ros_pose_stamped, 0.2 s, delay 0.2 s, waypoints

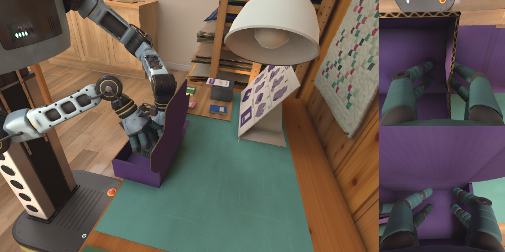R 460 -38 798, 57 -3 -82, -6 -100 0, 33, tips 18 -25 131, 19 24 131, -19 25 131, -19 -25 131. L 438 105 725, 0 0 -100, 6 100 0, 27, tips 18 20 131, 19 -24 131, -19 -27 131, -19 20 130. Base. Camera 642 -495 1246, -14 79 -59, 97 22 7
right_pose: {position: {x: 0.4601, y: -0.0379, z: 0.7978}, orientation: {x: 0.954, y: -0.027, z: 0.300, w: 0.010}}
right_gripper: {position: 0.0330}
right_thumb: {thumb_x: 0.0183, thumb_y: -0.0248, thumb_z: 0.1312}
right_index: {index_x: 0.0186, index_y: 0.0244, index_z: 0.1310}
right_middle: {middle_x: -0.0186, middle_y: 0.0247, middle_z: 0.1308}
right_ring: {ring_x: -0.0186, ring_y: -0.0253, ring_z: 0.1309}
left_pose: {position: {x: 0.4382, y: 0.1047, z: 0.7245}, orientation: {x: 0.028, y: 1.000, z: -0.002, w: 0.001}}
left_gripper: {position: 0.0272}
left_thumb: {thumb_x: 0.0184, thumb_y: 0.0198, thumb_z: 0.1309}
left_index: {index_x: 0.0186, index_y: -0.0235, index_z: 0.1307}
left_middle: {middle_x: -0.0186, middle_y: -0.0267, middle_z: 0.1311}
left_ring: {ring_x: -0.0186, ring_y: 0.0204, ring_z: 0.1300}
base: {forward: 0.0000, left: 0.0000, turn_left: 0.000}

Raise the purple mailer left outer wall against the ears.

right_pose: {position: {x: 0.4601, y: -0.0379, z: 0.7318}, orientation: {x: 0.952, y: -0.028, z: 0.306, w: 0.006}}
right_gripper: {position: 0.0336}
right_thumb: {thumb_x: 0.0183, thumb_y: -0.0247, thumb_z: 0.1311}
right_index: {index_x: 0.0186, index_y: 0.0247, index_z: 0.1311}
right_middle: {middle_x: -0.0186, middle_y: 0.0239, middle_z: 0.1305}
right_ring: {ring_x: -0.0186, ring_y: -0.0260, ring_z: 0.1311}
left_pose: {position: {x: 0.4360, y: 0.1145, z: 0.7545}, orientation: {x: 0.028, y: 1.000, z: -0.002, w: -0.003}}
left_gripper: {position: 0.0316}
left_thumb: {thumb_x: 0.0184, thumb_y: 0.0231, thumb_z: 0.1313}
left_index: {index_x: 0.0186, index_y: -0.0228, index_z: 0.1307}
left_middle: {middle_x: -0.0186, middle_y: -0.0245, middle_z: 0.1311}
left_ring: {ring_x: -0.0186, ring_y: 0.0230, ring_z: 0.1310}
base: {forward: 0.0002, left: -0.0006, turn_left: 0.000}
